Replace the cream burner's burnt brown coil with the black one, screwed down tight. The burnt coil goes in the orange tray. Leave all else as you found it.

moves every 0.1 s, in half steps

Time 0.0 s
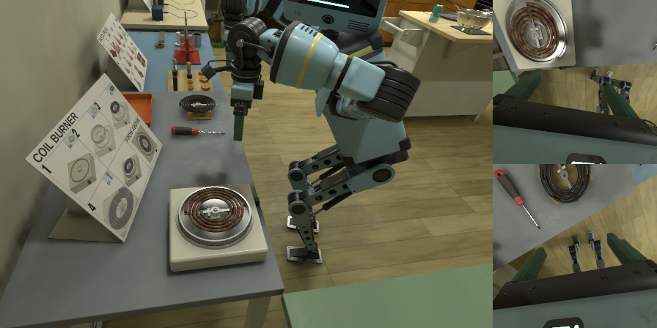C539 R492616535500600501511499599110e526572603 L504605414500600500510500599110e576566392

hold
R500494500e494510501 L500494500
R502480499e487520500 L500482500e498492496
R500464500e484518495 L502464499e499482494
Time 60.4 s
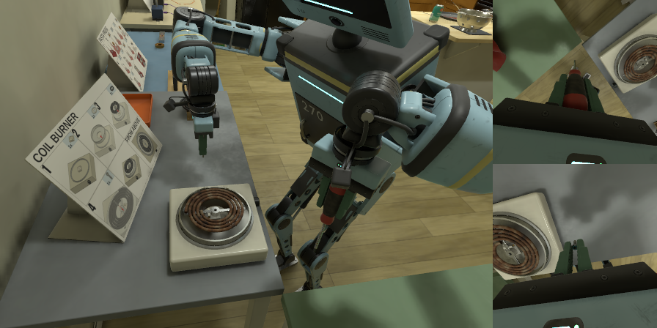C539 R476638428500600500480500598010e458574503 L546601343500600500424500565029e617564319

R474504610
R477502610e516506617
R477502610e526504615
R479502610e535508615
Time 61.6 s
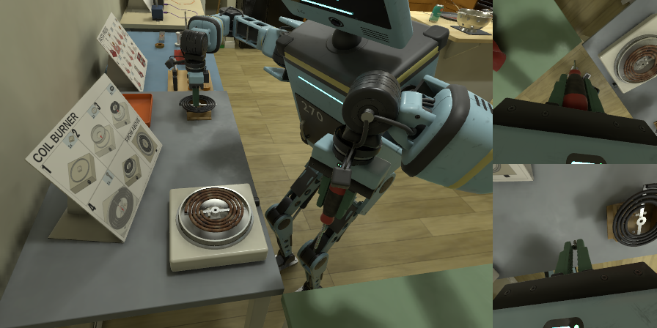C539 R463639499500600499481501598010e491587572 L546601343500600500424500565029e616564319

R486502611
R488502612e588530544 Le500498500
R491504612
R491506606
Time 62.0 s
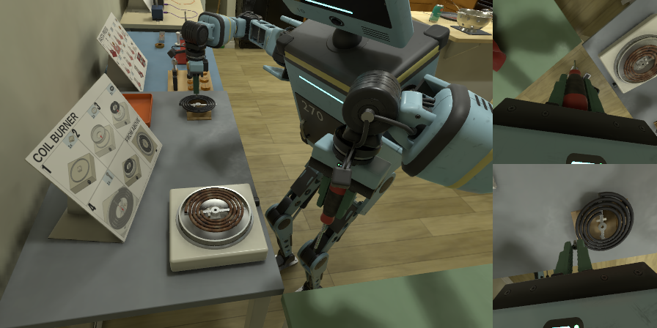C539 R460640524500600499481501598010e510593582 L546601343500600500424500565029e617564319

R491518588501502501500
R493530562e544514511
R495546534e523512505
R498554511
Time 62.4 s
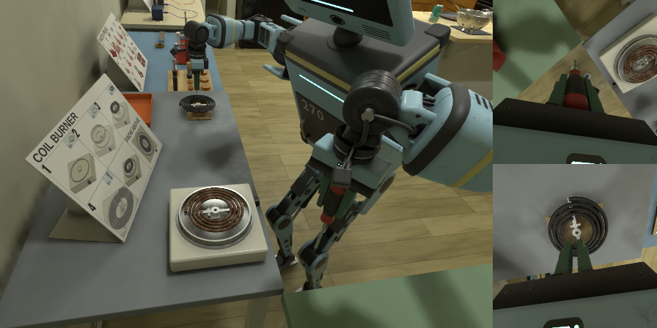C539 R459646538500600499481501598010e520595585 L546601343500600500424500565029e617563319

R500546503
R500526500
R500514500
hold
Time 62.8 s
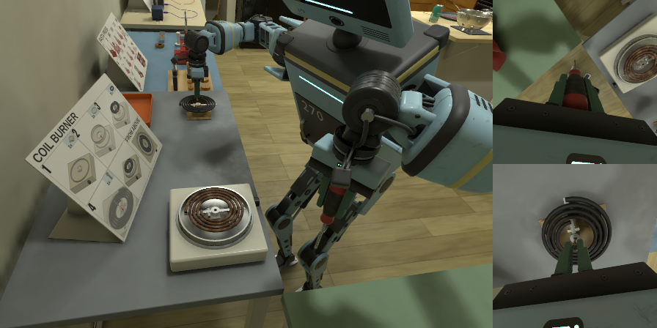C539 R459653538500600500481500598010e520595585 L546601343500600500424500565029e616564319

hold
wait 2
R503504500
R503510500
R503514500
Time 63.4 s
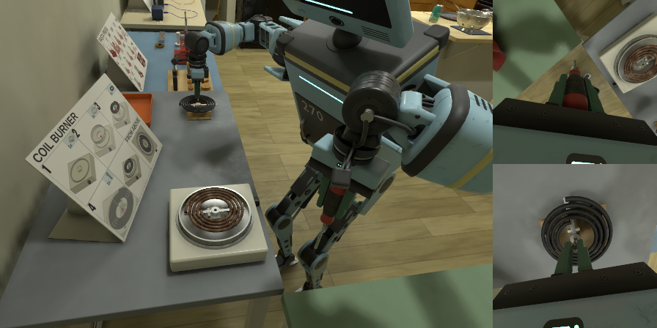C539 R459654538500600500481500598010e521595585 L546601343500600500424500565029e616564319

R503516500
R503516500
R500516500
R500512500
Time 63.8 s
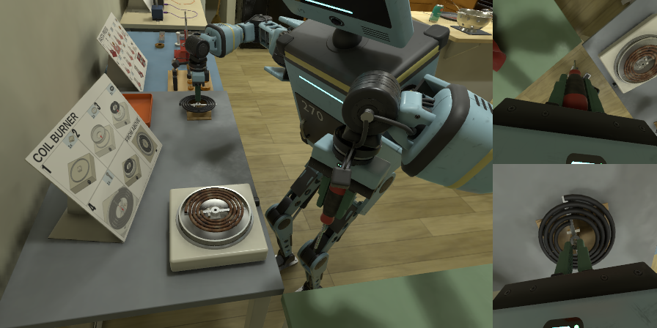C539 R460658538500600500481500598010e520595585 L546601343500600500424500565029e616564319

R500508500
R500504500
hold
hold
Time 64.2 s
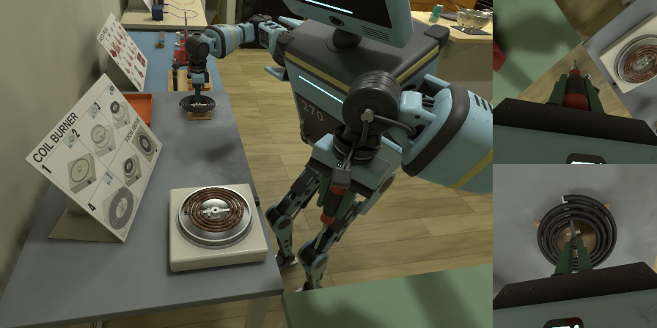C539 R460659538500600500481500598010e520595585 L546601343500600500424500565029e616564319

R500506500
R500512500e499504499
R500514500e499506499
R500512500500500500523e499506499
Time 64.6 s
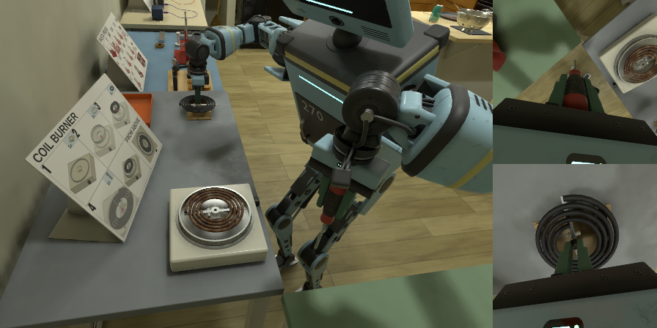C539 R460661538500600500481500598011e520595585 L546601343500600500424500565029e616564319

R500508500e500504500
hold
hold
hold
hold
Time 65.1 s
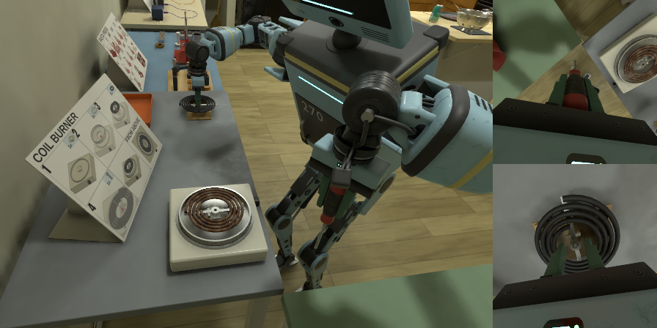C539 R459662538500600500481500598033e520596585 L546601343500600500424500565029e616564319

R500484500
R500464500
R501438496
R502420489
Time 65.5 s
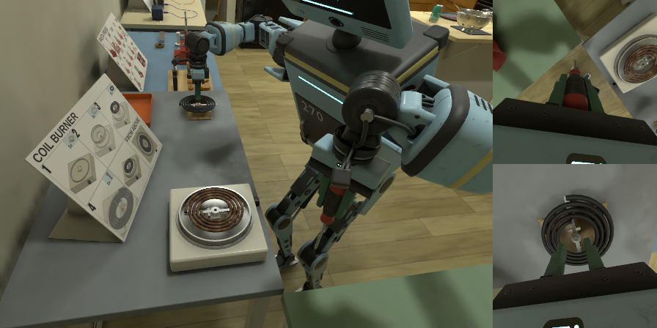C539 R460652538500600500482500598033e521595585 L546601343500600500424500565029e616564319

R503428465e476496494
R504450438e454494487
R506474412e436486481
R508490395e423482471
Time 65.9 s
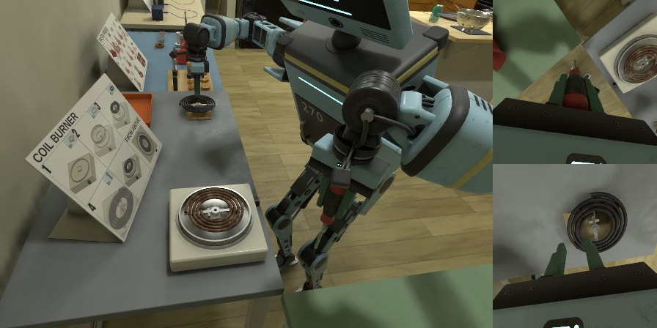C539 R461643523500600500482500598033e512593583 L546601343500600500424500565029e616564319

R511498386
R511496386
R515500388
R515498388499498499500
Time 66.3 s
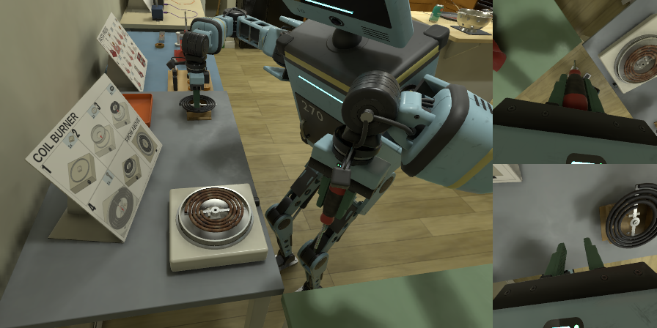C539 R463642498500600501481499598033e493587573 L546601343500600500424500565029e616564319

R515498388
R515496388
R516496389e419468405
R518498391e429468400
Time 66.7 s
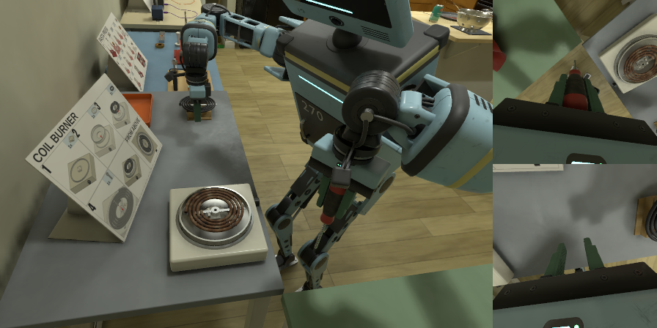C539 R467641474500600500481499598033e474581554 L546601343500600500424500565029e616564319

R518496391e437472392
R519498389e446478388
R519496389
R522496389
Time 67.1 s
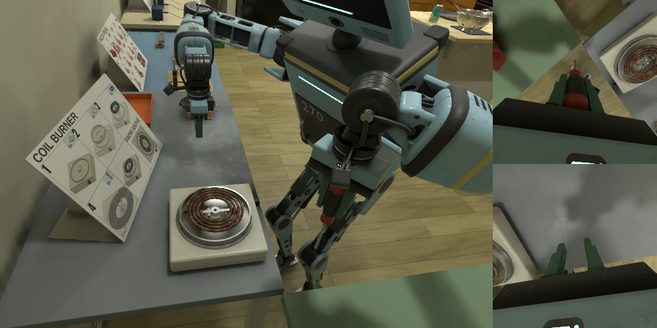C539 R471641450500600500481500598033e462576529 L546601343500600500424500565029e616564319

R523496390
R525498392e485490382
R525498392e494488387
R525496392e502494387
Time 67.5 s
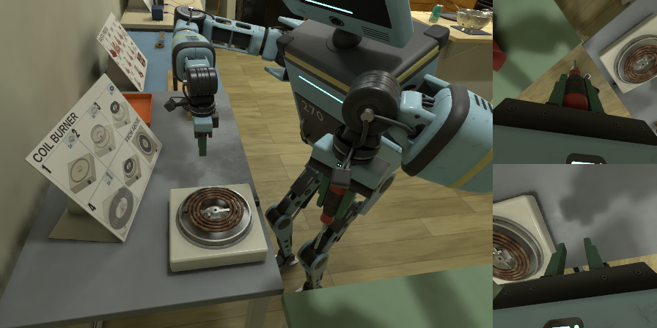C539 R477640427500600500481500598033e458574504 L546601343500600500424500565029e616564319

R528496392499500499500e508502392
R528498392e516502392
R528498392e525502392
R531496392e532502396
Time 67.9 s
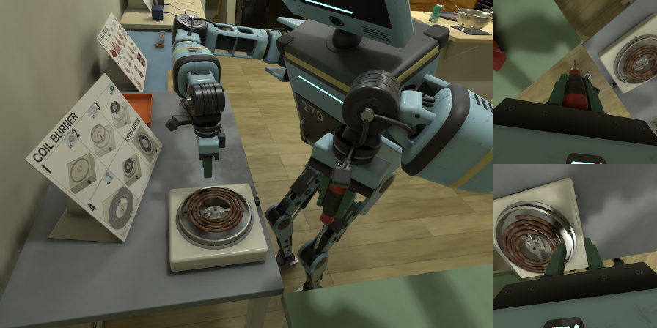C539 R483640403500600500481500598033e462574480 L546601343500600500424500565029e616564319

R531498394e539506397
R529498399e542508408
R523506420e539508427
R517516444
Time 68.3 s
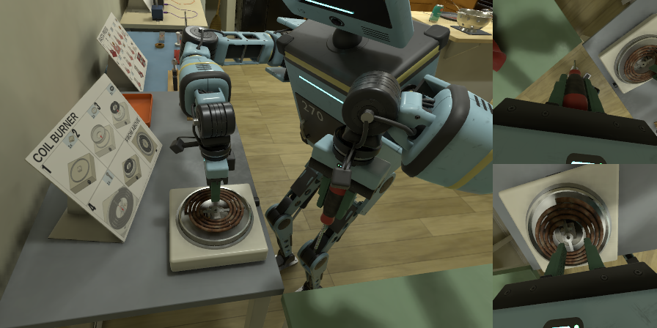C539 R489640384500600500481500598033e471576460 L546601343500600500424500565029e616564319

R506526470
R501532490
R499520499
R499508501
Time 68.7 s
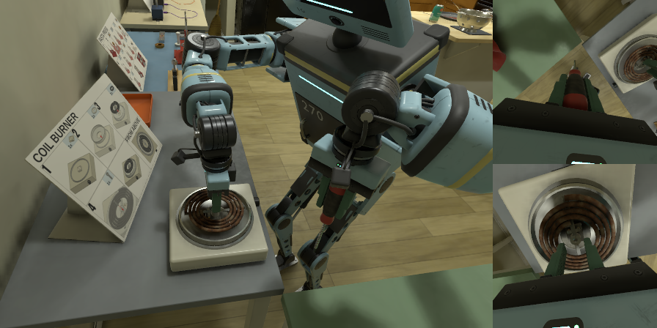C539 R490645382500600500481500598033e473579456 L546601343500600500424500565029e616564319

hold
hold
hold
R500506500
R500512500
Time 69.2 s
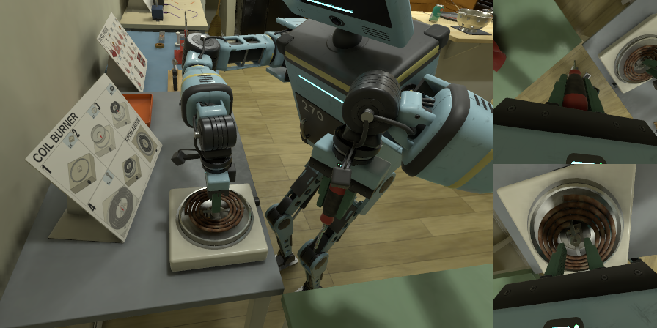C539 R490646382500600500481500598033e473579456 L546601343500600500424500565029e617564319

R500524500
R499532501
R499530501
R500522500
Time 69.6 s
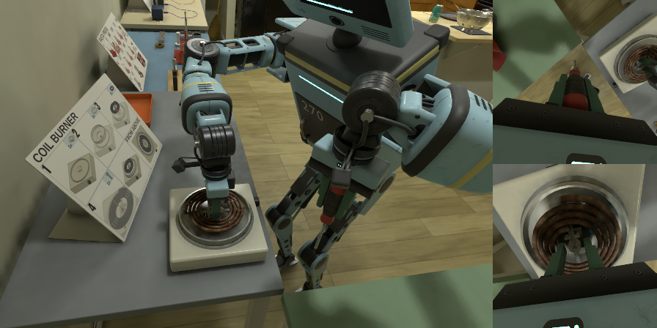C539 R490652382500600500481500598033e473583456 L546601343500600500424500565029e617564319

R500512500
hold
hold
R500500500500498500467
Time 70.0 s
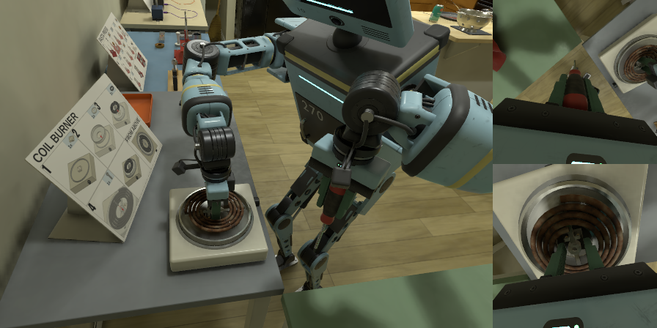C539 R490653382500600500481500598030e473584456 L546601343500600500424500565029e617564319

hold
hold
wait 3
R500494500
R500488500
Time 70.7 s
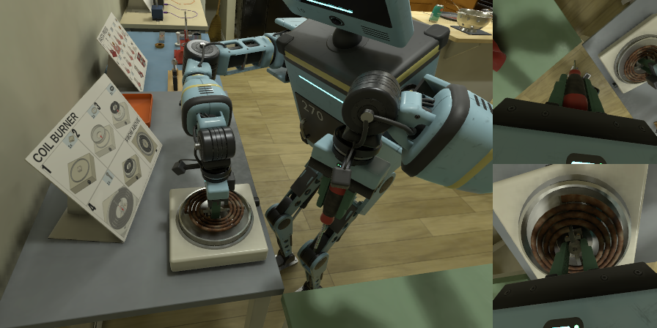C539 R490653382500600500480500598021e473583456 L546601343500600500424500565029e616564319

R500474500
R500464500
R502450504e499468504
R503446511e496464510
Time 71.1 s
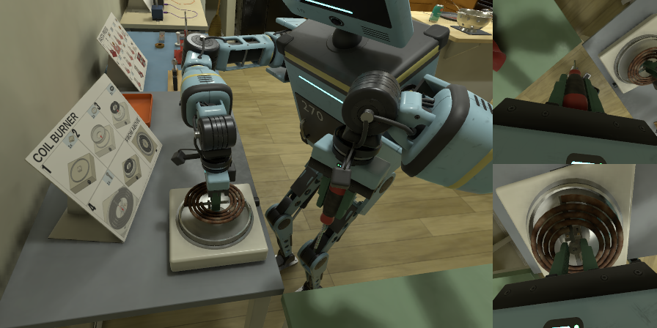C539 R490644383500600500480500598021e473579457 L546601343500600500424500565029e616564319

R508460527
R511482544
R513496559501502501500
R513500565500502503500
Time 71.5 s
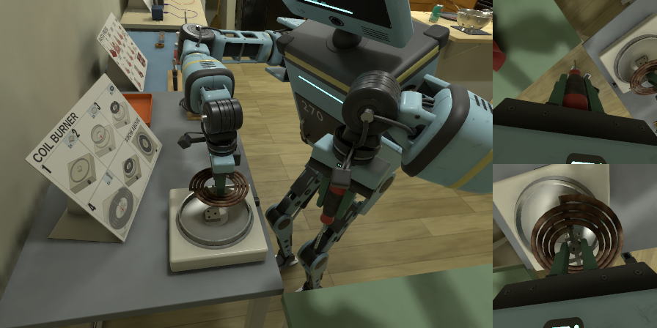C539 R492641393499600500481500598021e469575464 L546601343500600500424500565029e616564319

R511500568500500503500
R509500569e478490553
R506500566501500501500e480486553
R505502565e483492550
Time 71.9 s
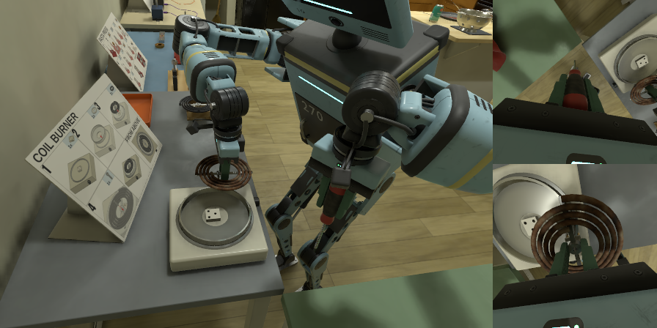C539 R494641407497600499480500598021e464573475 L546601343500600500424500565029e616564319

R501500564500500503500e485494551
R496500565e485494557
R494502565e488494557
R492500564501500501500
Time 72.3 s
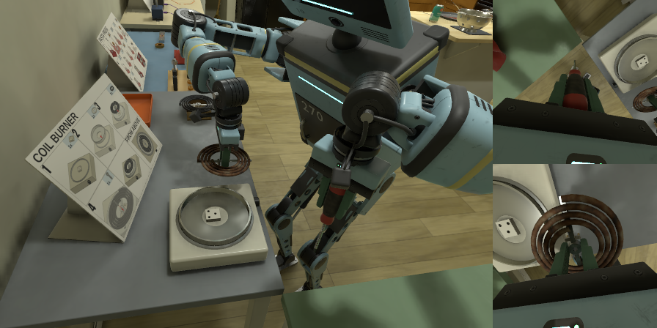C539 R493642421496600499480500598021e460572487 L546601343500600500424500565029e616564319

R491498563500500503500
R488502563
R484502561500500503500
R481500561
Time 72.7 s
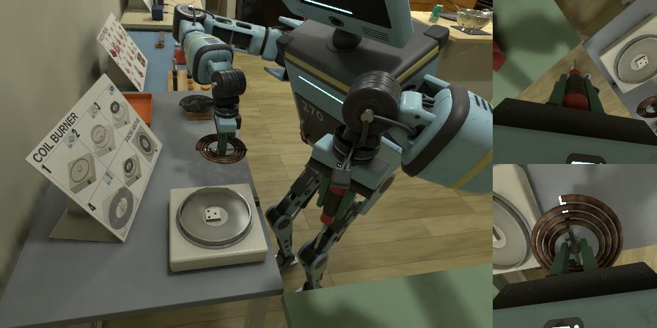C539 R490642434494600499480500598021e459572501 L546601343500600500424500565029e616564319

R479500560
R475500559500500503500e504498572
R472500559e508498571
R471500557e511504573
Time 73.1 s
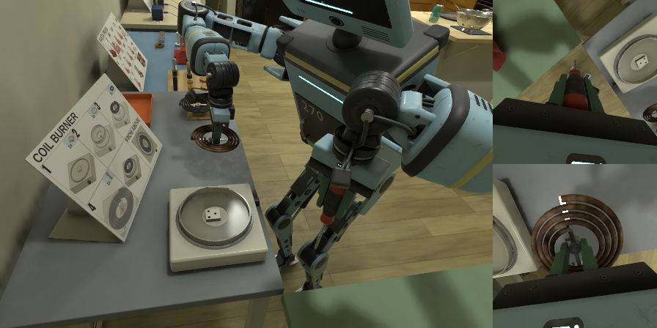C539 R484642447493600498480500598021e459573516 L546601343500600500424500565029e616564319

R468500558500500503500e515508575
R465500558e518510574
R462500558500500503500e522512576
R458500556e526512574
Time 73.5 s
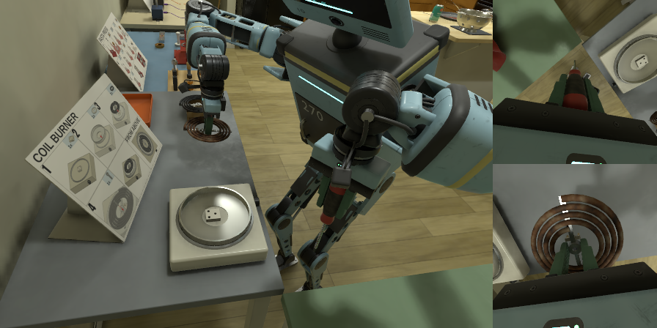C539 R476643459491600498480500598021e463575533 L546601343500600500424500565029e617564319

R456500555500500503500e528514570
R452500554e529514566
R449500554500500503500e532514563
R446498554e534514557
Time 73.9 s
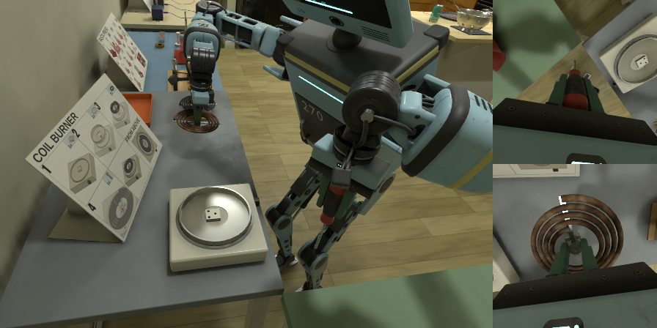C539 R466643471490599498480500598021e470578547 L546601343500600500424500565029e616564319

R445500553500502503500e533514553
R442500553e533514547
R439500553500500503500e531512540
R436500550
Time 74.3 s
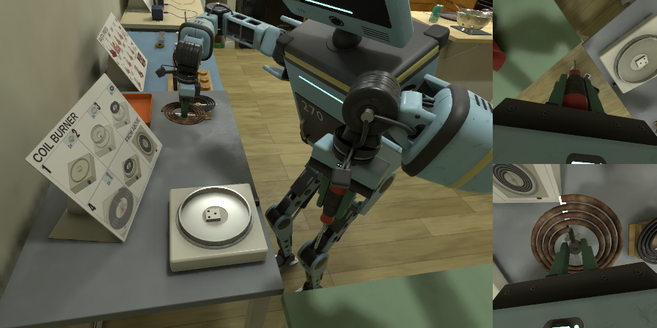C539 R453643482488599498480500598021e477581558 L546601343500600500424500565029e617564319

R434500550500500503500
R431500550499500504500
R428498550
R425498548500500503500
